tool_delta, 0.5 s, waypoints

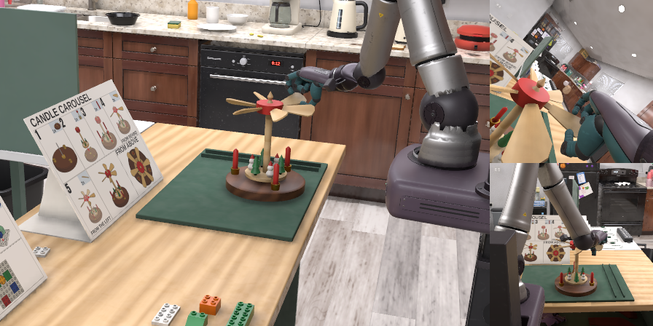R 152 454 1808, -40 82 40, -65 -57 51, 19, tips 16 23 107, 17 69 108, 7 45 63, -10 43 56, -22 42 51. Base. Camera 689, 1 33 94, 100 -4 0

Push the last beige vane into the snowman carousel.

R506500501500500500485t499509496i502488494m500500500r500500500l501499501
